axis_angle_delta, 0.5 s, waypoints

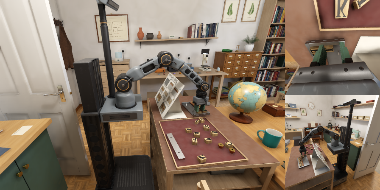R 615 -3 65, 1 0 -100, -98 -21 -1, 40. Base. Camera 153 -907 574, 3 93 -38, 100 -5 -3

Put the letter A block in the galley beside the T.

position: -7.6 -15.5 0.0; rotation: -0.01 0.00 1.00 32.7
base: 0.0 0.0 0.0
